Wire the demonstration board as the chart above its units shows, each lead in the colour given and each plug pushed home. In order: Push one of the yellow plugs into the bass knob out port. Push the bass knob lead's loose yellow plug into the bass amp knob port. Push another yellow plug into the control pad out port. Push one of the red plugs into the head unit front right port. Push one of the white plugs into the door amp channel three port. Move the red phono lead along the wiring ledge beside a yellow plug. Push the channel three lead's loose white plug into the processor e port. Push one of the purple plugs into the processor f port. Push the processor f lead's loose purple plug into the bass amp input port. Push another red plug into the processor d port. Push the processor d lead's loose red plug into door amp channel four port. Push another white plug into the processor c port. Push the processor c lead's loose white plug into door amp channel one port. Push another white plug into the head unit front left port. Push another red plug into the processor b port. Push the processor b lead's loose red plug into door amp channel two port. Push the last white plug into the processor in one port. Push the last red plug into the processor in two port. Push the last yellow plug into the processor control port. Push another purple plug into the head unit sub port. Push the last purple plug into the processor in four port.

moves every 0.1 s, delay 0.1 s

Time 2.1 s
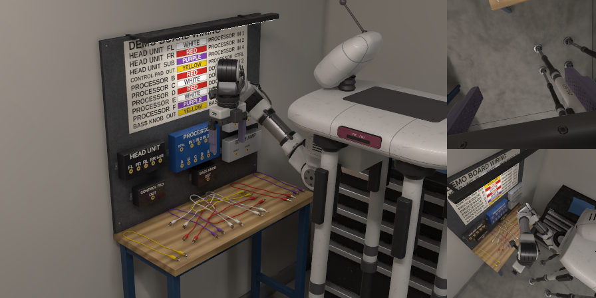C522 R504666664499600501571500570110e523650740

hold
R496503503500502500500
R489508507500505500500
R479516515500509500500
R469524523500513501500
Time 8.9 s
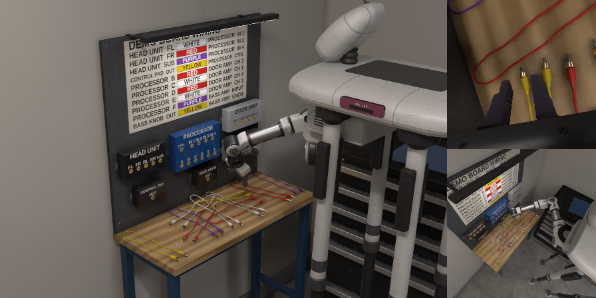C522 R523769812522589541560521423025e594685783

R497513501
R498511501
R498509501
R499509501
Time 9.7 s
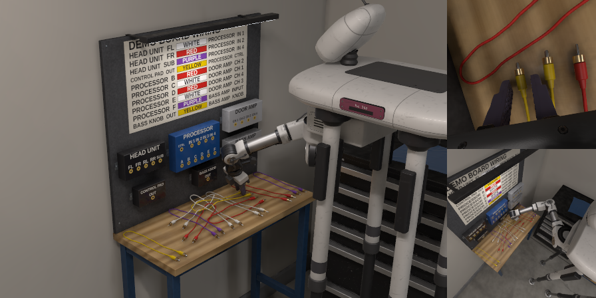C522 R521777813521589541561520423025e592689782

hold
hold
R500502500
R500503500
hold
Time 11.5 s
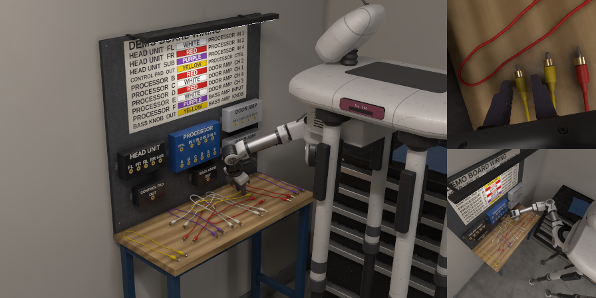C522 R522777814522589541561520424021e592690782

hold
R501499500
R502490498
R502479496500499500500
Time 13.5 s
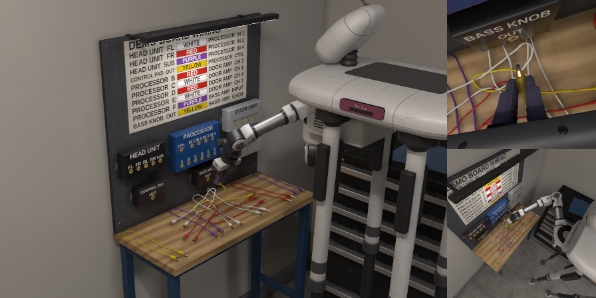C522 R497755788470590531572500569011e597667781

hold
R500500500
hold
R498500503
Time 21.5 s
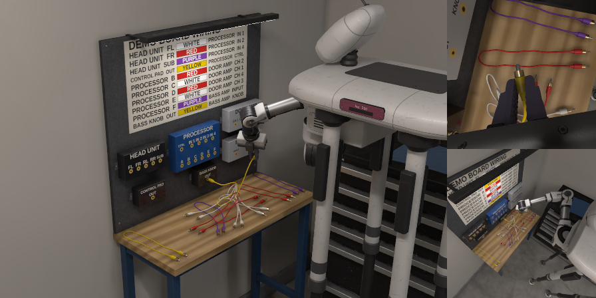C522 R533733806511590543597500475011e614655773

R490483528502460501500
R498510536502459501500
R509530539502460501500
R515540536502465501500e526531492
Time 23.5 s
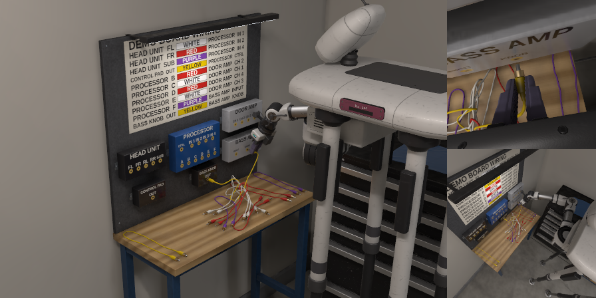C522 R534742837466588533570500571011e629673770

R493500508501500501500
R492499508502500501500
R492499508
R492499508502500502500
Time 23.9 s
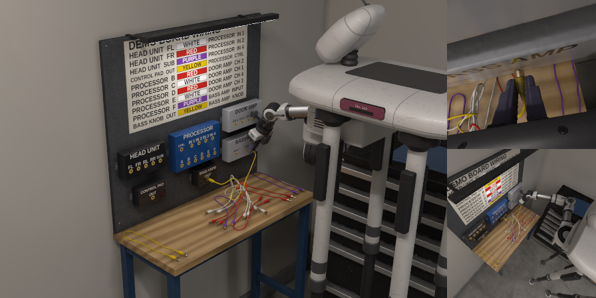C522 R531742839466588534570500571011e627674771

hold
hold
R497499503
R500499500502500502515
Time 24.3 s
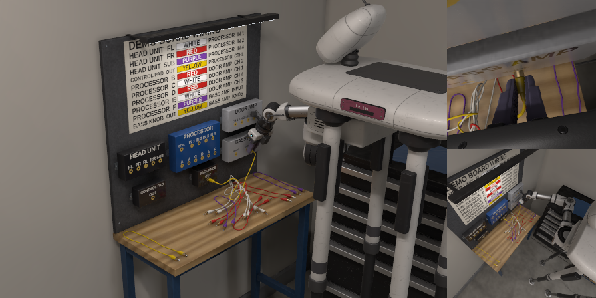C522 R531742839465588534570500571011e626675772

R501499499
hold
hold
hold
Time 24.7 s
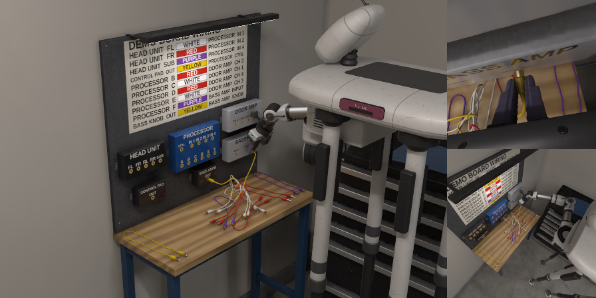C522 R531742839464587535570500571015e627675771

hold
R500499500
R502492498
R505483494
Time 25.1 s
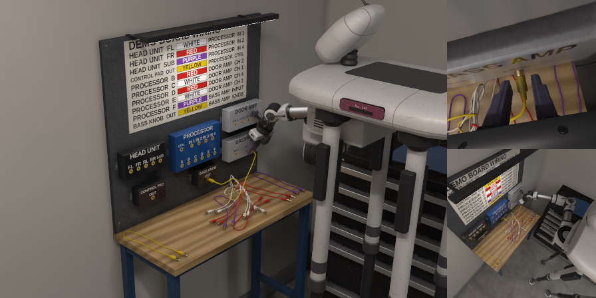C522 R531742839464586535570500571026e628675771

R509474484499500499500
R512469472498500498500
R513473457496500496500
R512482445494500494500
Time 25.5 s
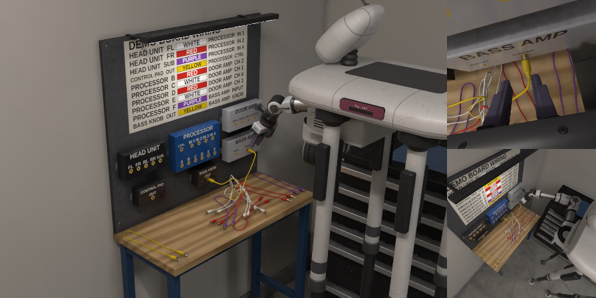C522 R536731831465588534570500571026e632668767

R510493438492500492500
R509501436491500491500
R508508435489500489500
R508511436489499489500
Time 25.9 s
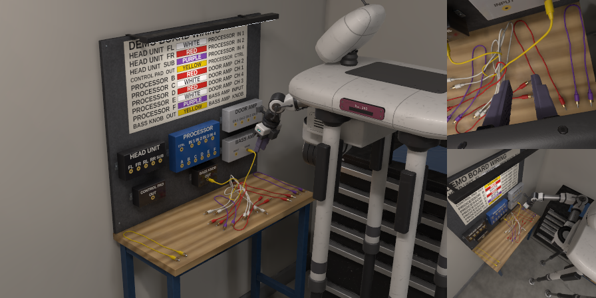C522 R540729802478595522571500571026e637655760

R506511441489499489500
R506510449490500491500e494501504
R504508462492500493500e498514507
R503506475495500495500e499513506
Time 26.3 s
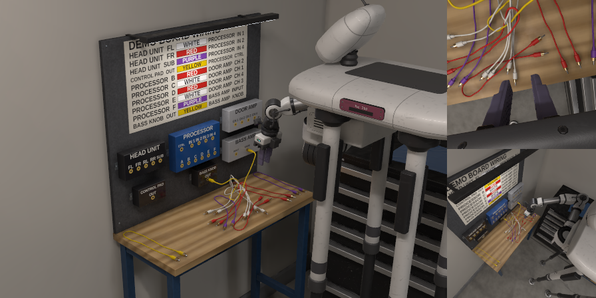C522 R542732782489599510570500571026e635653760

R501504487
R500502495499500499500
R500500499
hold
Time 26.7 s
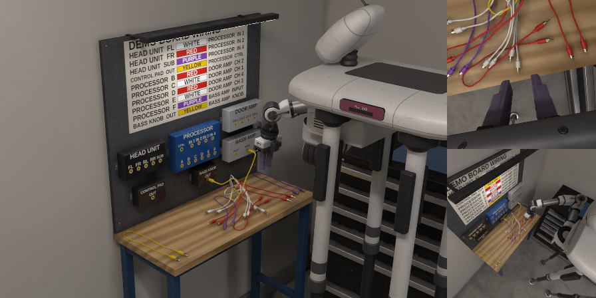C522 R543733777493599507570500571026e635656762

hold
R499500499499500500500
R495501495497501501500
R490501489495504503500e497502503
R485501483493506505500e495501504
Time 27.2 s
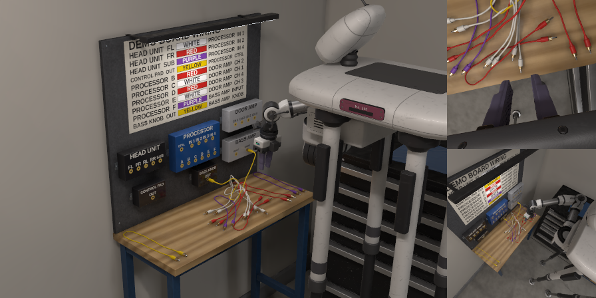C522 R541733775491600504572504569026e634657763

R480500476490507506500e495501505
R475500470486509507500e491505508
R471498464483512507500e490505509
R468494459480515507500e487506510
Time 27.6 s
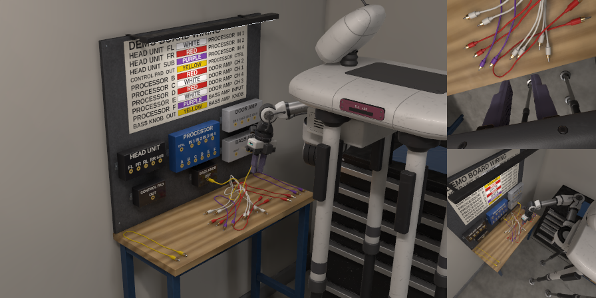C522 R531733763481597487579523556026e630658766

R465491454477516506500e486506511
R463487450473518505500e485508512
R462482446469521503500e483509512
R461475444466523501500e481509512
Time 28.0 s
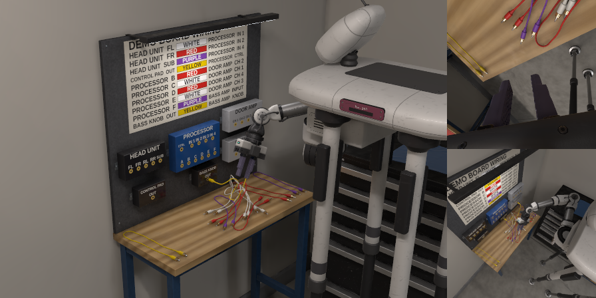C522 R517729745469588463587542527026e625660769

R461470444463523497500e479510513
R461465445460524493500e475510513
R461462448457525489500e475513513
R461459452454525484500e473514513
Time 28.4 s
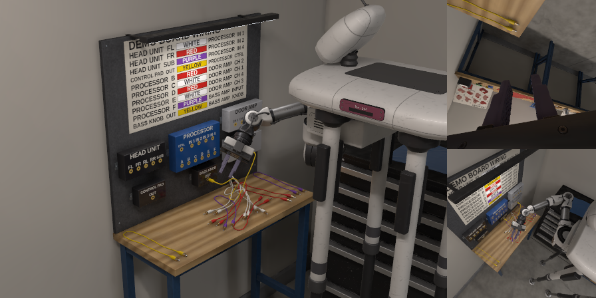C522 R501716722456562435589535473026e616663775

R462459457452525479500e471514512
R462460463451524474500e470514511
R463464468450522470500e469514510
R464470474450521465500e467515508
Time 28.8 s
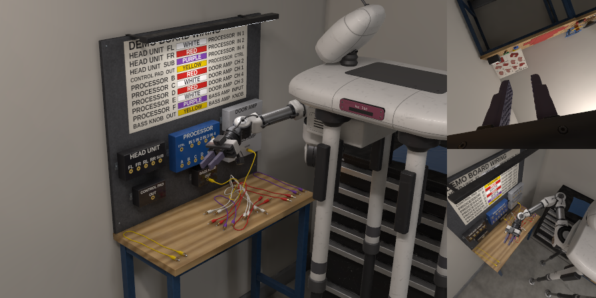C522 R485700705444528422574474438026e603667780

R464478478450520461500e467515507
R465486481450518457500
R468497481451516454500
R471508481453515452500
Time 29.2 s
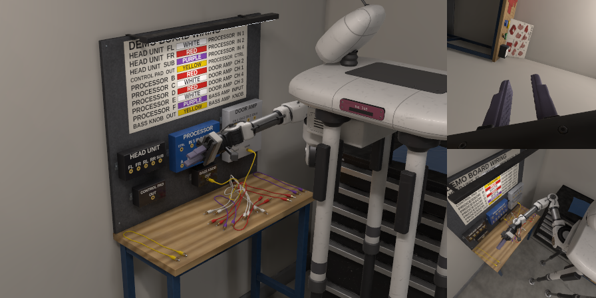C522 R470692695433509426521407469026e589672783

R476517481455515449500
R481523483456515448500
R487527484459516448500
R492533486463517448500
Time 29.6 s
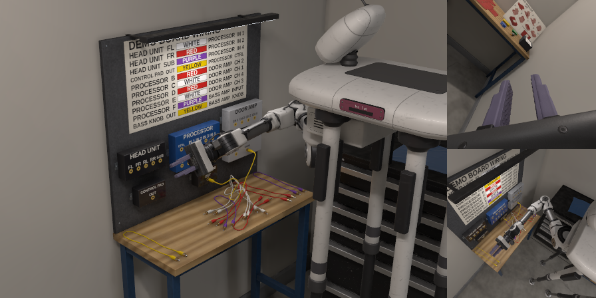C522 R461699688426516435452420535026e575678783

R496539488472517450500
R500543491485516456500e472503495
R505542494496513462500e472498494
R510538498502510468500e475495494
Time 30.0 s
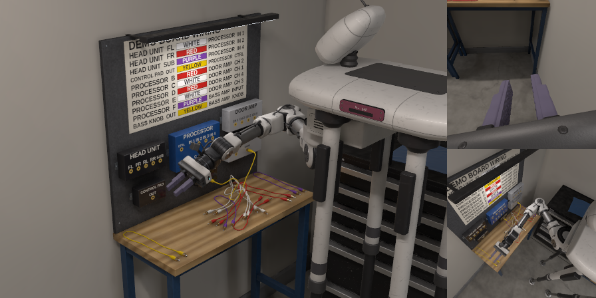C522 R459716683431545443430480569026e564683782

R513532502507508473500e477492494
R515528505511506478500e479493494
R515521506512503481500
R516518507512502483500e481491495
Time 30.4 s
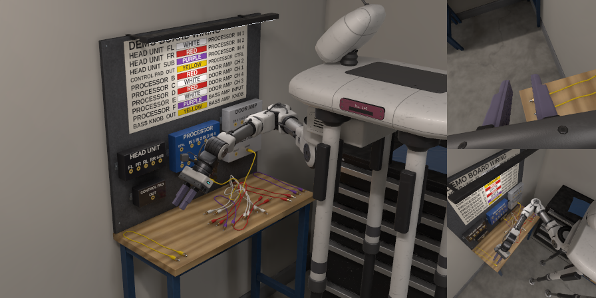C522 R465729684448573456435498576026e554681779

R516514507512502485500e484495494
R515510507510501487500e486496494
R514507507509501489500e488493494
R512504505507500491500e490492495
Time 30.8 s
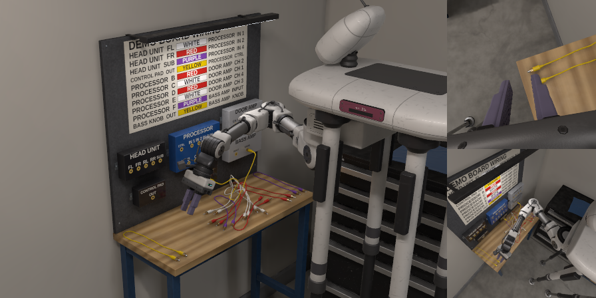C522 R471734687464588470436500577026e548678777

R510504504506500493500e492496496
R507502504505500495500e493497496
R505502502503500496500e495500498
R502501501
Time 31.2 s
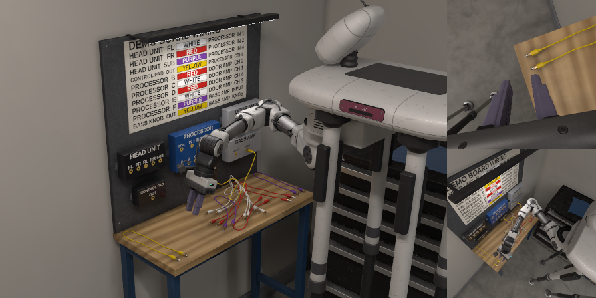C522 R475735689472594478436500577026e545676775

hold
hold
hold
R496507502
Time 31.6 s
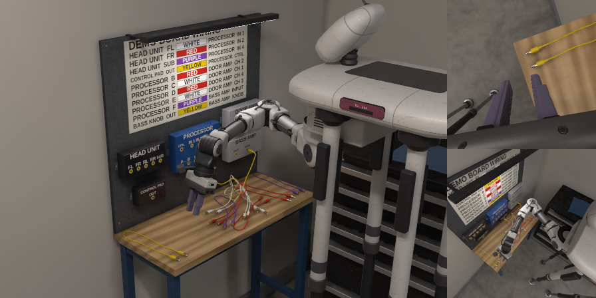C522 R476736689474594478436500577026e544676775

R491517504500497500500
R485530506500489500500
R481539508499479501500e495523497
R480542507498467501500
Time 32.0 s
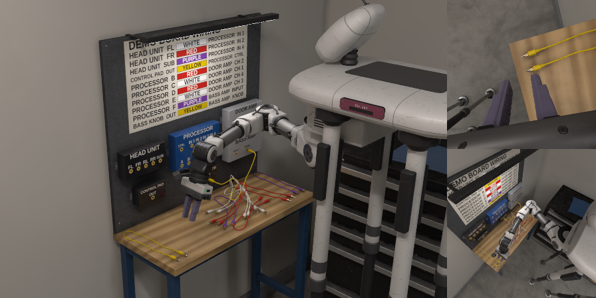C522 R470747691477594474425500566026e543683774

R482539507498458502500
R487532504498453502500
R492525502497451502500e479520485
R496516501497450501500e476513483
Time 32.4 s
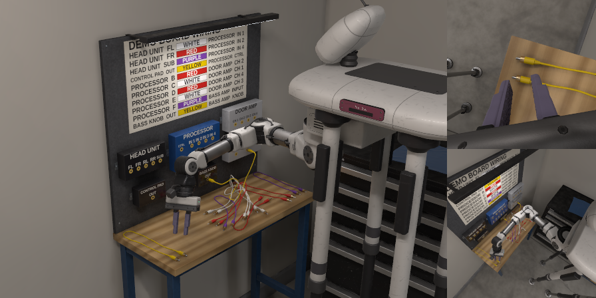C522 R465760693495593463401501516026e539693772

R499511502497450501500e474509481
R501508502498454500500e473504480
R501506502498460500500e477502482
R501504502499469500500e482501485
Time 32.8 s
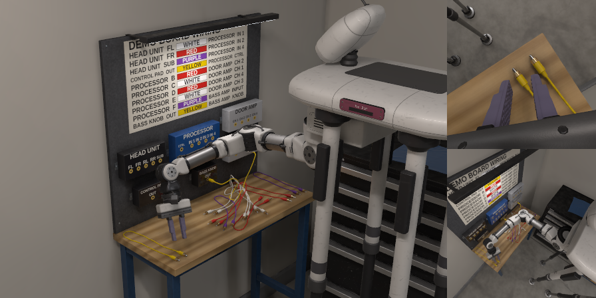C522 R464765694521591465413501450026e528697764

R501503502499479500500e487500489
R501501501500489500500
hold
hold
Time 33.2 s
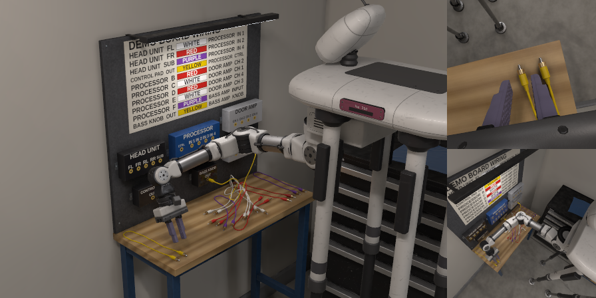C522 R465766695530591471430500429026e523697759

hold
R500503500500499500500
R500507500500498500500
R501512499500497500500
R501515500500496500500
